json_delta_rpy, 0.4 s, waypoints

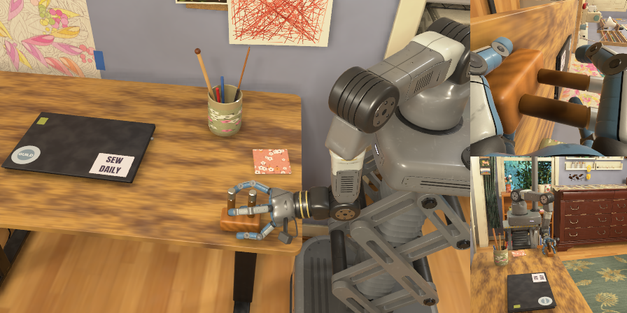R 417 181 51, 96 0 -27, 19 -71 68, 84, tips 0 -54 123, 44 0 123, 0 44 123, -55 0 124. Camera 379 858 832, 6 -74 -67, -99 -10 3

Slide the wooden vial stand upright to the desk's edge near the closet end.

{"arm": {"position": {"x": -1.2, "y": 0.0, "z": 2.6}, "rotation": {"roll": -0.1, "pitch": 0.8, "yaw": 0.0}, "grip": 0.71, "thumb": {"thumb_x": 0.0, "thumb_y": 1.7, "thumb_z": 0.0}, "index": {"index_x": 7.5, "index_y": 0.0, "index_z": -0.2}, "middle": {"middle_x": 0.0, "middle_y": 7.5, "middle_z": -0.2}, "ring": {"ring_x": 3.1, "ring_y": 0.0, "ring_z": -0.9}}}
